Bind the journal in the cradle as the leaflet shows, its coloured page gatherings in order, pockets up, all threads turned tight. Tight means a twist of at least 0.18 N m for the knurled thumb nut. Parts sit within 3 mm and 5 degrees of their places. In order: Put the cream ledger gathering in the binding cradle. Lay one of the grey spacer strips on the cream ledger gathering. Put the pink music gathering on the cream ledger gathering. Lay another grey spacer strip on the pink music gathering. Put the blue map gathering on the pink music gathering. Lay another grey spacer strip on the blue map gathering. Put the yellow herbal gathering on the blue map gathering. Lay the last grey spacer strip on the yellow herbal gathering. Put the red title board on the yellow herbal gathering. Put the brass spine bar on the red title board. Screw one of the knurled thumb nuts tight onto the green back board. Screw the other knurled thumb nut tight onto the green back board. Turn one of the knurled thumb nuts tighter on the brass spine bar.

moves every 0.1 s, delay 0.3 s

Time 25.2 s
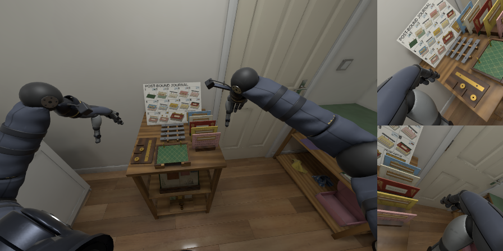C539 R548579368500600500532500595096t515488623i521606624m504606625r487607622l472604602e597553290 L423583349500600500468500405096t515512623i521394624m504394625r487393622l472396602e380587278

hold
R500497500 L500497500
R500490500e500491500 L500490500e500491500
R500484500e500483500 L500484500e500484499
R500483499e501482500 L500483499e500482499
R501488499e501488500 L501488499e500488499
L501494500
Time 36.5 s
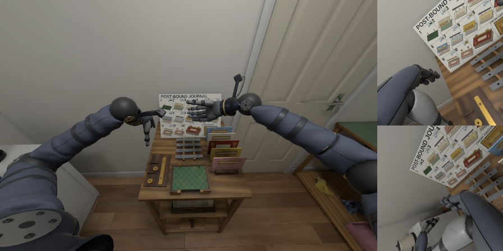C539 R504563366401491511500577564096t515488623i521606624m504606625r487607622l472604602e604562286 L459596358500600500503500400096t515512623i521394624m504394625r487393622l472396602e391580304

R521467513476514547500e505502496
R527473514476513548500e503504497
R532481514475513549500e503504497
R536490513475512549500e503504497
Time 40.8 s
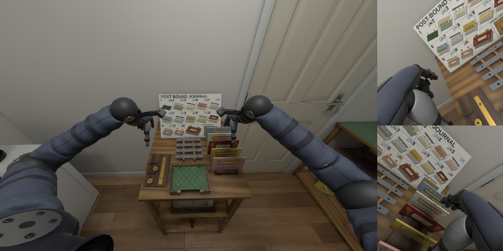C539 R551596360500600500497500600096t515488623i521606624m504606625r487607622l472604602e605576282 L459596358500600500503500400072t515512623i515395624m506456575r490460567l478461562e391580304

R500504512501498500500t500513500i500488500m500488500r500488500l501490504 L499541516502500500500t500489495i500510487
R499506514501498500500t500513500i500489500m500488500r500488500l500492503 L499549519503500500500t500489489i501511484
R499506515501498500500t500513500i500489500m500488500r500488500l500487502 L500551520503500500500t500488484i501510487
R500506516501498500500t500512500i500488500m500488500r500488500l500487500 L500543516t501490487i502510494
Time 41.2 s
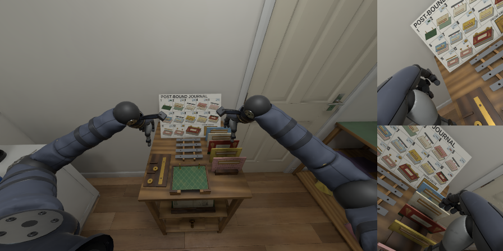C539 R551597362500600500497500600079t515499624i521593626m504595625r488595622l472596607e604576282 L459602360500600501502501400051t515500624i515412624m506456574r490460566l478461559e391582302

R500505516501498500500t500510500i500488500m500488500r500488500l500490499 L500530511502500500500t501488492i501509499
R500505515501498500500t500509500i500494500m500489500r500490500l500491499 L500516506t501490497i501505500
R499506514501498500500t500502500i500495500m500495500r500495500l500495500 L500505502t500497499i500504499
R500506515501498500500t500502500m500497500r500497500l500496500 Lt500494498i502510496m500500498r500500498l501499498
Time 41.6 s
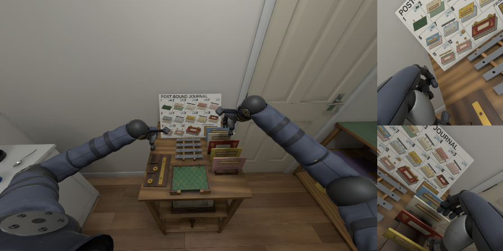C539 R551599368500600501494499600049t515515624i521578626m504580625r488580622l473581610e601577284 L459623368500600503502503400029t516485609i516425608m506456574r490460566l478461559e392589299

R500505515501498500500t500502499i500497499 Lt500500499i500501500m500501500r500500499l501500500
R500505515502498500500t501510498i500494499m500496499 Lt501498500m500500501
R499506516502498500500t500503500i500498500m500499500 Lm500500501r500500501
R500506516501498500500t500507499i500496499m500498499
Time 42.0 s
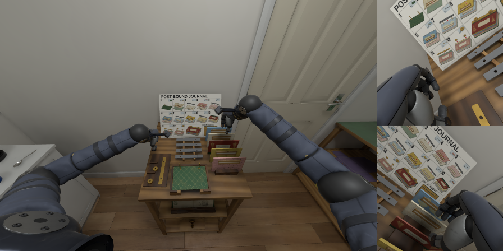C539 R550602375500600502490498600033t515522624i521570626m504571625r488571622l472572609e597576286 L459627370500600505502505400017t517477606i517434607m506456574r490460566l478461559e392590298

R500505515501498500500t499496501i500503500m500501500
R499505515501498500500
R499506514501498500500i500504501
R500509511
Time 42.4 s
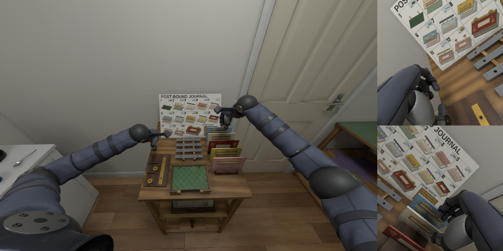C539 R550605383500600504487496599024t515528624i521566625m504568625r488570622l472572609e593576289 L459627370500600505502505400016t517475606i517432608m506457574r490460566l479461559e392590298

R500512507501499500500
R501515503
R501517501
R500518500
